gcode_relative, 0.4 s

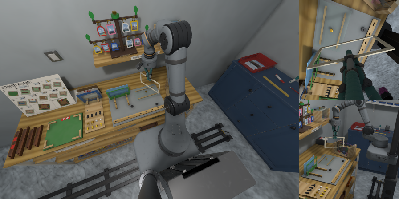R 533 -42 290, 0 1 -100, -50 -87 0, 7. Camera 6 145 863, 51 -18 -84, -34 -94 0

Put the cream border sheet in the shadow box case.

G91 G1 X-16.0 Y-109.4 Z-0.8 A-0.1 B0.0 C-24.2 S0.0
